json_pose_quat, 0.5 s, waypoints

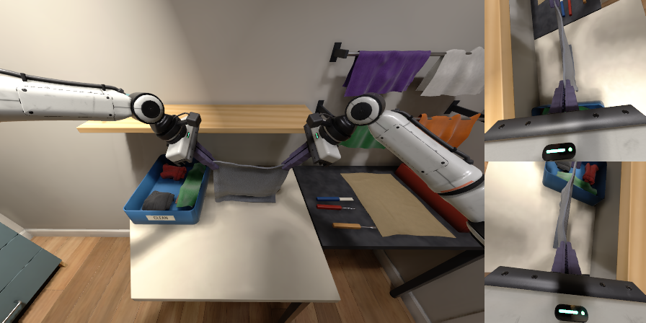R 575 -149 235, 30 44 -85, 94 -1 33, 3. L 578 93 236, 29 -45 -85, -94 1 -33, 3. Base. Head 0 38. Camera 156 0 576, 79 0 -61, 0 -100 0
{"right": {"position": [0.575, -0.149, 0.235], "rotation": [0.039, -0.656, -0.702, -0.274], "gripper": 0.003}, "left": {"position": [0.578, 0.093, 0.236], "rotation": [0.044, 0.648, -0.709, 0.274], "gripper": 0.003}, "base": [0.000, 0.000, 0.000], "head": [-0.002, 0.659]}

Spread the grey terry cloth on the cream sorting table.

{"right": {"position": [0.530, -0.149, 0.183], "rotation": [0.029, -0.652, -0.703, -0.284], "gripper": 0.000}, "left": {"position": [0.532, 0.094, 0.183], "rotation": [0.035, 0.645, -0.709, 0.283], "gripper": 0.001}}
